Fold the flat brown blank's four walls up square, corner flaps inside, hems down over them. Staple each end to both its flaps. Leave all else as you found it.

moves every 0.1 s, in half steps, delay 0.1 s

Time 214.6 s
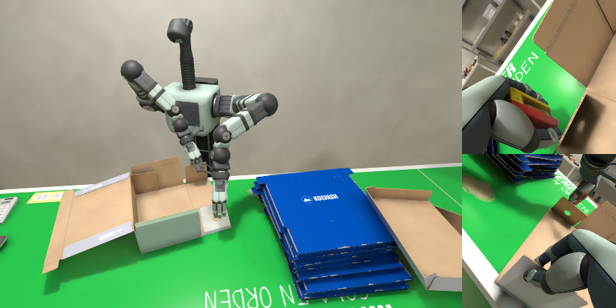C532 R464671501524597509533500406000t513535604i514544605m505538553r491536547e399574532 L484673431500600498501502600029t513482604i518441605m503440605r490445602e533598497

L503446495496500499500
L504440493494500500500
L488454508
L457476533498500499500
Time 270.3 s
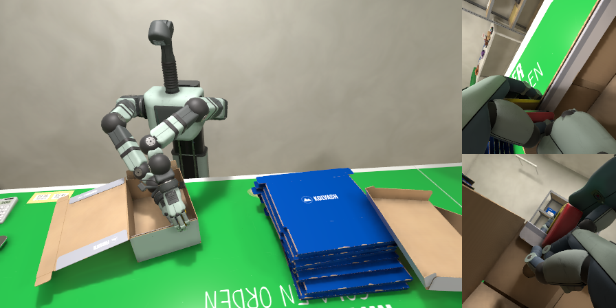C532 R457675415549574453522438425000t529554586i517534552m505533553r491531550e384614493 L456665410524597510469498595026t515473604i519434605m504434605r490441602e468597484

R499498504500500500500 L499498504500500500500
Rm500503503
Ri500502503
hold
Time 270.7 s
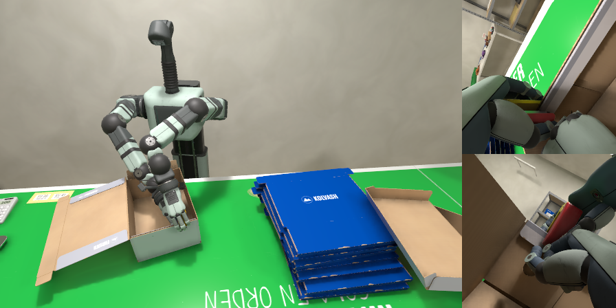C532 R457675415549573452521437426000t529554586i518535553m505535556r491531550e384615493 L456665409524596510469498595026t515475604i520436605m504436605r489442602e467597484

Rm500501502
hold
R499494504m499500501
R492492527m499500500
R484492549m499499499 Lt503466480i497525492m500512497
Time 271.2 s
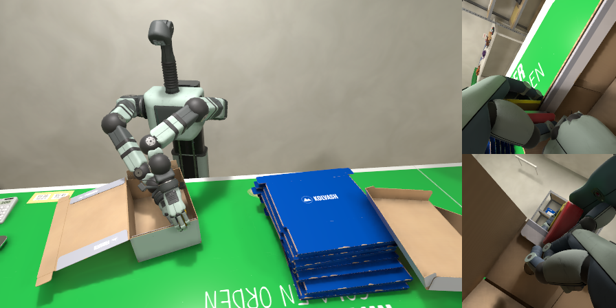C532 R457675415549573453522437425000t529555586i517536554m505536557r491531550e384614493 L456665409524597509469499595027t515475604i520436605m504436605r489443602e467597484

R487496540i500500499m500499499 Lt503464479r500503499
Rm501498497
Ri500499499
hold
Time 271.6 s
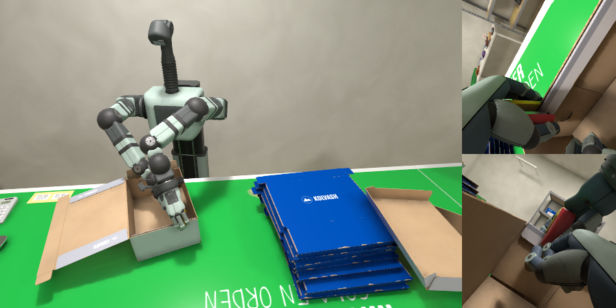C532 R454674422549574453522438425000t529555586i517536555m504535555r491531550e381610493 L455665410524597509469499595027t514476604i517437605m504436605r489443602e468597484

Ri500499499
hold
hold
hold
